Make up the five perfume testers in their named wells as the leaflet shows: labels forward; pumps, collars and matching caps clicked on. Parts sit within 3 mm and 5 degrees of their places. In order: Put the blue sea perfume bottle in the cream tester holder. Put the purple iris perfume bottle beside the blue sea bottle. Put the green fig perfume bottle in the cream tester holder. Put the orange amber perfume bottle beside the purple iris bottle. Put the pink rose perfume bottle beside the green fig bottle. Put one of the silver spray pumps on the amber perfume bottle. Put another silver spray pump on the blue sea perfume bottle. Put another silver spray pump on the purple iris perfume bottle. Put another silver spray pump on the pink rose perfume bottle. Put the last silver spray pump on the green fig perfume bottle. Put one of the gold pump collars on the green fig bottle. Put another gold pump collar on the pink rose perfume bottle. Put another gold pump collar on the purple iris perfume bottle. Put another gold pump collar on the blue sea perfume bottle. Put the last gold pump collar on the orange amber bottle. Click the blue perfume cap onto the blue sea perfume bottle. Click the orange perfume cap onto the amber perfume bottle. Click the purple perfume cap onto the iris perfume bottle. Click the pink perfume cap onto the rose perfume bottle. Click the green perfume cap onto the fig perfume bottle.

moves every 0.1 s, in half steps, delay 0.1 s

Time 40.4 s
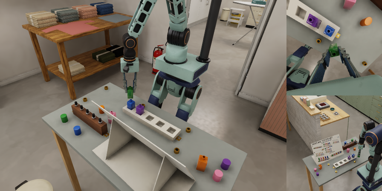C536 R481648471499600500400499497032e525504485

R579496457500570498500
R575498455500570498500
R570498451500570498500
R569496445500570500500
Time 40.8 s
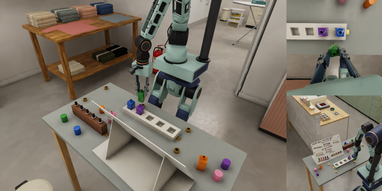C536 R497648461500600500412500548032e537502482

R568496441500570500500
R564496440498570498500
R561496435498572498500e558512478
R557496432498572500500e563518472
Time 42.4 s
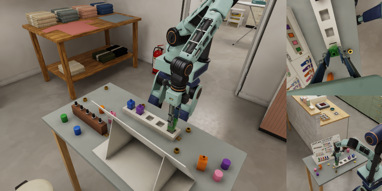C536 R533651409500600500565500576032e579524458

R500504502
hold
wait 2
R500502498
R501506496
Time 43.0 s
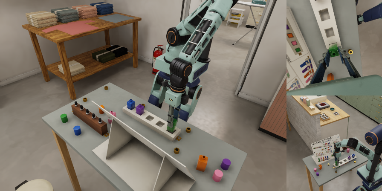C536 R532652409500600500565500576032e579524457

R501510496
R500510498
R498508500
R500508502
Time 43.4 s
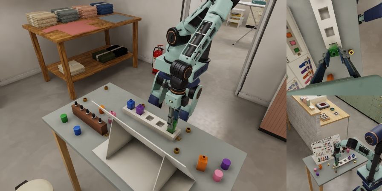C536 R533654408500600500565500576032e579526456

R500510500
R500512500
R500510500
R500510500
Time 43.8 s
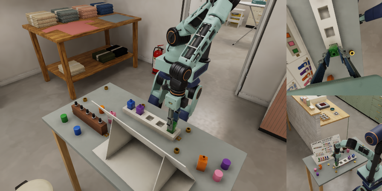C536 R532656408500600500565500576032e579527455

R500510500
R500510500
R500508500
R500500500
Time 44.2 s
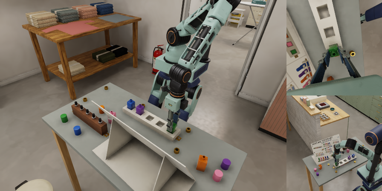C536 R533658408500600500565500576032e578528454

hold
hold
hold
hold
hold
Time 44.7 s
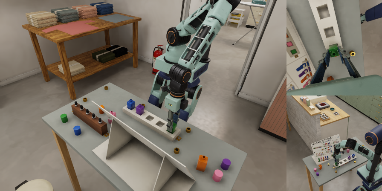C536 R532658408500600500565500576032e578528454

R500500500500500500525
hold
hold
hold
hold
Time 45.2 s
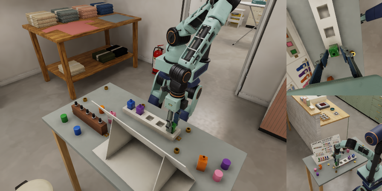C536 R532658408500600500565500576055e578528454

hold
R500492500
R500476500
R503456497500498500500
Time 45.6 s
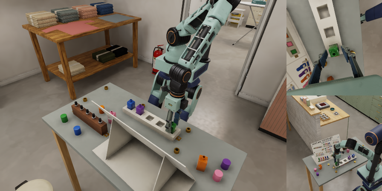C536 R532657408500600500565500576057e578527454

R507440487500496500500
R519442469500492500500
R532460443500486500500
R545476422502482500500
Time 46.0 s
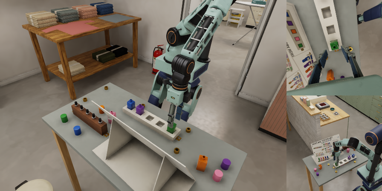C536 R534646405500600499562500578057e579523459

R549486412502482500500e518538471
R549490414500484500500e513540470
R549490412498482500500e507540469
R547488414498482498500e501542467
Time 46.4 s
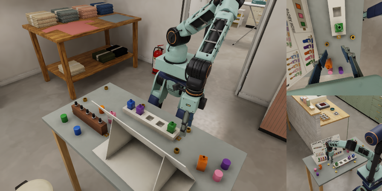C536 R544642387499600501552500586057e583530454

R549490414498482498500
R546496420498484500500
R533510440498488500500
R520520461498492498500
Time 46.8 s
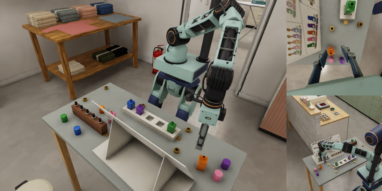C536 R555640368499600501540499592057e582540446

R510522482
R501518496
R500512500
R500508500
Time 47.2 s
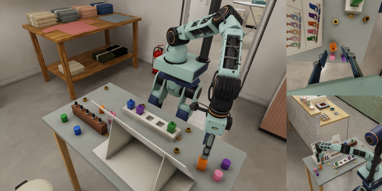C536 R557644363500600501536499593057e581545443

hold
hold
hold
R501512494500498500500
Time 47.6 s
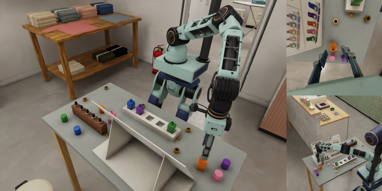C536 R557645363500600500536500593057e581545442

R502526488500496500500
R502540490
R501546496
R500548500
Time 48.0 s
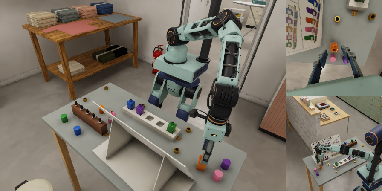C536 R558652361500600501535499594057e580549440

R500540500
R500528500
R500516500
hold
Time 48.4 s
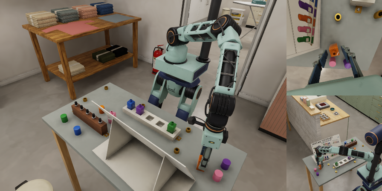C536 R558659361500600500535500594057e580553439

hold
hold
R500500500500500500465
hold
hold
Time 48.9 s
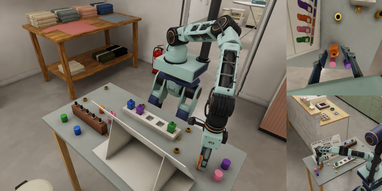C536 R558660361500600500535500594056e580554438

hold
hold
hold
hold
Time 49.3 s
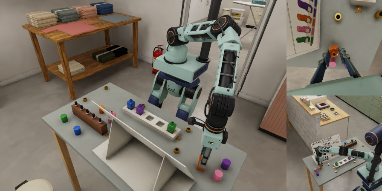C536 R558660361500600500535500594032e580554438

hold
R500490500
R500472500
R492454507500494502500
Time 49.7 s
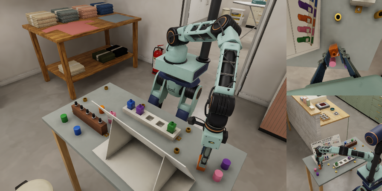C536 R558658361500600500535500594032e580553439

R480444518500486500500e502458521
R458452534500478500500
R436472550500468500500
R428490562500462500500
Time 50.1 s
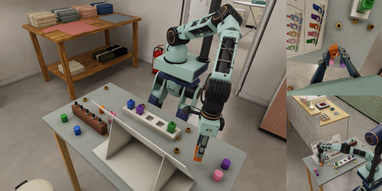C536 R551648367500600499522501598032e580544442

R426496568502460500500
R427496573502460500500
R431496575502460500500e468454524
R435494576502460500500
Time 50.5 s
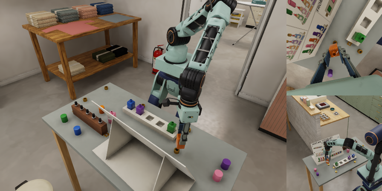C536 R535647382500600499492501600032e572532448

R436494579502460502500
R440496579500462500500
R444496582500462500500
R445496584502460500500
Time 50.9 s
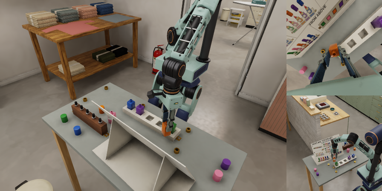C536 R522647400500600499463501593032e564522454

R449496587502460500500
R453496588502460500500
R456498593502460500500e465468540
R465504580502466500500
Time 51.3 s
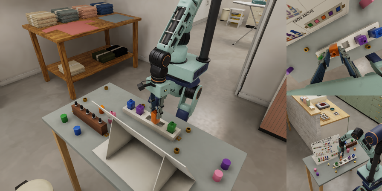C536 R511646419500600499437501577032e554513463

R475514560500472500500
R484522536502482500500
R493524513
R498518502
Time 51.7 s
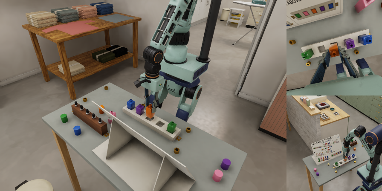C536 R507649431500600500424500565032e547510467

R500510500
R500506500
hold
hold
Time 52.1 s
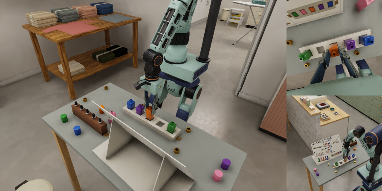C536 R506652431500600500424500565032e547511465

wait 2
R500502500
R498508498
R498510498
R500510500
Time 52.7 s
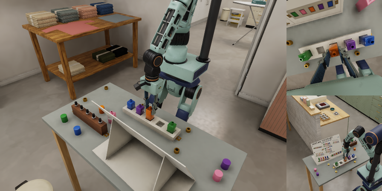C536 R506652431500600500424500565032e546512464

R500510500
R500510500
R500510500
R500510500
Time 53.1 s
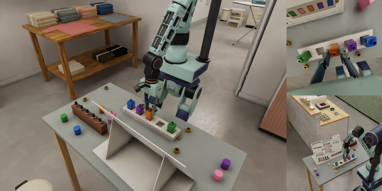C536 R506655431500600500424500565032e545513463

R500510500
R500510500
R500510500
R500510500
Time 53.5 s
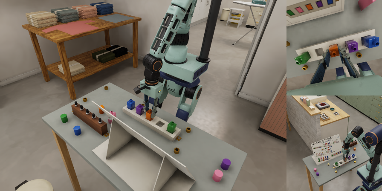C536 R506657431500600501424500565032e544514461

R500500500
hold
hold
hold
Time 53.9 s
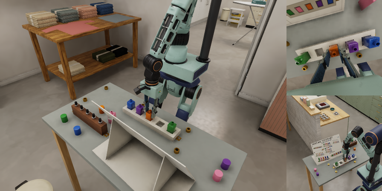C536 R506658431500600501424500565032e544514461

hold
hold
R500500500500500500526
hold
hold
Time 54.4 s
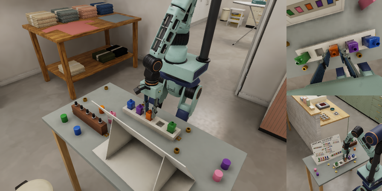C536 R506658431500600500424500565034e544514461

hold
hold
hold
R500496500
R500480500
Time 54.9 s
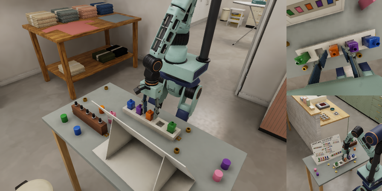C536 R506658431500600500424500565058e544514461

R498460502500502500500
R492440500500514500500
R478434499500530500500
R445448499500548500500
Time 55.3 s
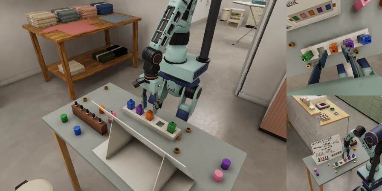C536 R505647431500600500429500571058e547510466

R416472499500560500500
R401488495500564500500
R398494497500564500500
R400496497502566500500e469540453
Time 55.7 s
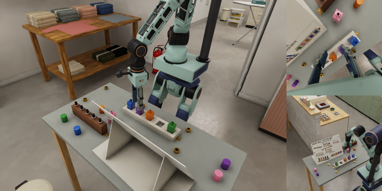C536 R490642430500600500461501592058e544511465

R400496497500566500500e467542452
R401498495500564502500
R404502498500560502500
R427512499500548502500
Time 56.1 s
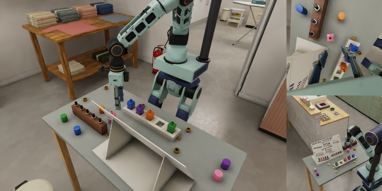C536 R468641430500600500510500599058e535520455

R451520498500534502500
R478524499500518502500
R494522501
R500514500
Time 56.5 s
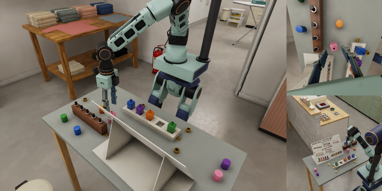C536 R456645430500600501537499593058e528528450

hold
R500504500
R500502500
hold
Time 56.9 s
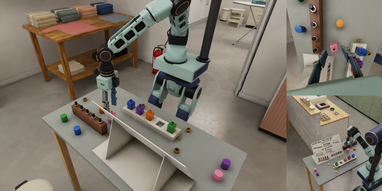C536 R456647430500600500536500593058e528528450

hold
R502512498500502500500
R503524497
R503538497500502500500
R500544498
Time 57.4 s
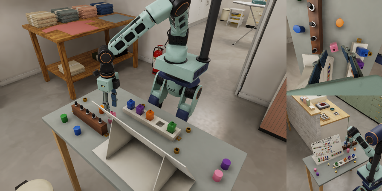C536 R456649430500600500537500593058e527530449

R500542500
R500534500
R500524500
R500516500
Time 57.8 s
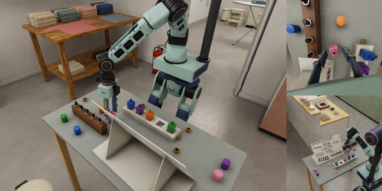C536 R456658430500600500538500593058e525534446

hold
hold
hold
R500500500500500500464
hold
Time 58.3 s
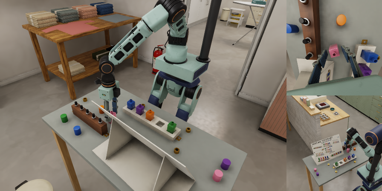C536 R456660430500600500538500593058e524535446

hold
hold
hold
hold
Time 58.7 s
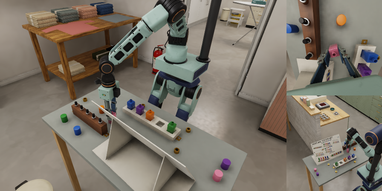C536 R456660430500600500538500593033e524535446

hold
hold
R500494500
R500482500e508496502
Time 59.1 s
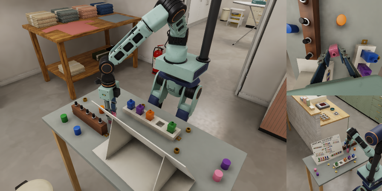C536 R456660430500600500538500593032e524535446

R500468500e513488505
R502456500e514480511
R509452498500494500500e517474514
R521452490500480498500
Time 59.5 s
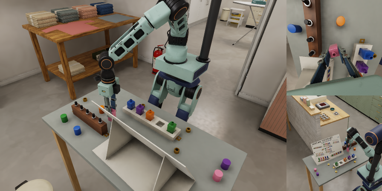C536 R457654430499600500538500593032e526532447

R534460483500462500500
R545472479500444500500
R552482476500434500500
R552488476500434500500
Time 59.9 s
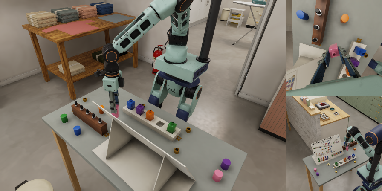C536 R462646427500600500518501598032e532525452

R556490479500434498500
R557488481500434498500e523478517
R559488484500434500500
R559490484500434500500
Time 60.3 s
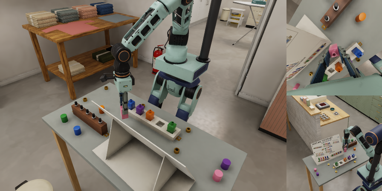C536 R475643421500600500461500592032e536519456

R557490490500432500500
R557490492500432498500
R559490492500434500500
R559490494500434500500
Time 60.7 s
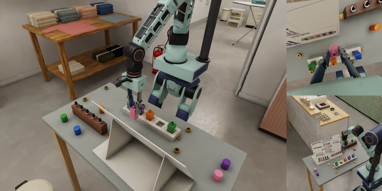C536 R488641419500600500420500561032e540514462

R560490498500434500500
R561490501500434498500
R560492505500434498500
R558494506500434500500e515484526
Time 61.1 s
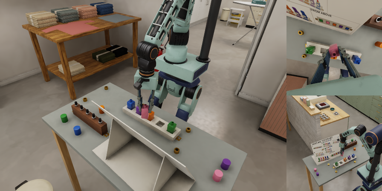C536 R501639418500600500401500514032e543509468

R558502508500432500500
R558512508500434498500
R548526506500434498500
R536540506500434500500
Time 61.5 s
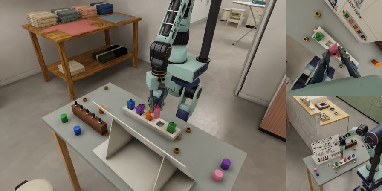C536 R514639419500600500407500464032e545506472

R523546505500442500500
R512540502500454500500
R502530500500470500500
R500520500
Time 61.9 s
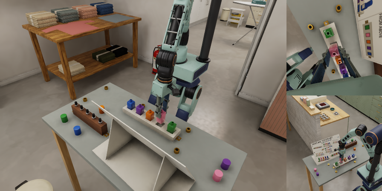C536 R520647420500600500428500430032e543509469

R500512500
hold
R500502500
R500500500
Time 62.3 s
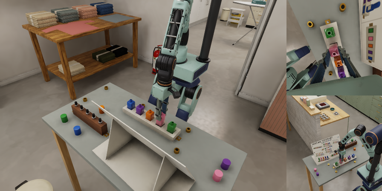C536 R520652420500600500435500424032e542510467

hold
hold
R500502498
R500506498
R500510498
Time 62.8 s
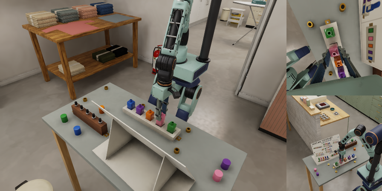C536 R520652420500600500435500424032e542510466

R500510500
R500510500
R500510500
R500510500
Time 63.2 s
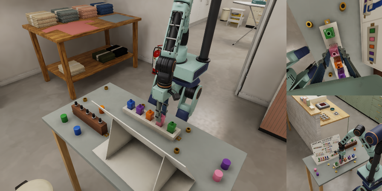C536 R520654419500600500435500424032e541512465

R500510500
R500510500
R500510500
R500510500
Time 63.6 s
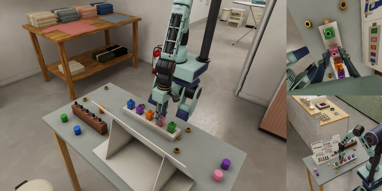C536 R519657419500600500435500424032e540513463

R500500500
hold
hold
hold
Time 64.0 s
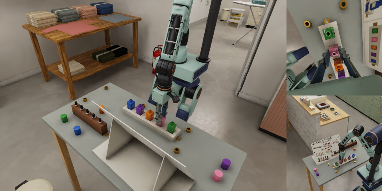C536 R520657419500600500435500424032e540513463

hold
hold
R500500500500500500516
hold
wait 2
